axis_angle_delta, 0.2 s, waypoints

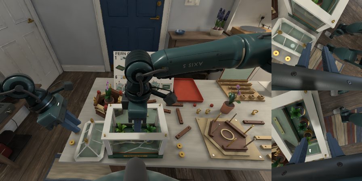R 353 -7 277, -1 0 -100, -100 6 1, 44. L 365 215 236, -1 -44 -90, -94 -30 16, 26. Base. Head 0 42. Camera 113 0 634, 74 0 -67, 0 -100 0

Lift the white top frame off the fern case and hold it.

right position: 0.0 0.8 -0.5; rotation: 0.00 0.00 1.00 3.0
left position: -0.6 -0.7 1.1; rotation: -0.17 -0.44 -0.88 9.1
base: 0.0 0.0 0.0
head: 0.1 0.0
